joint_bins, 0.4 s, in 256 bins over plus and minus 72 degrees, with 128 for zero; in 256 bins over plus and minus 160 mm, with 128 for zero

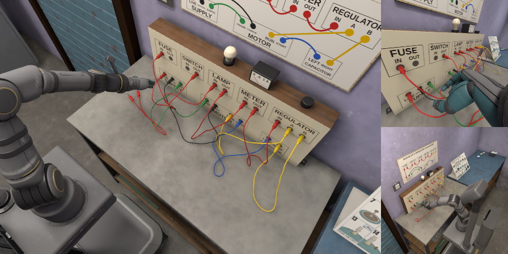R joints -56 19 -39 121 98 -23 -7, 545 85 973, 58 29 -76, 45 -89 0, 15, tips 13 20 104, 13 59 105, 5 36 62. Torso joints 544. Base. Camera 144 -451 1739, 39 32 -86, 62 -78 0

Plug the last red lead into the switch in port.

154 151 160 120 43 123 202 47 128 128 128 128 128 128 128 128 128 129 128 128 128
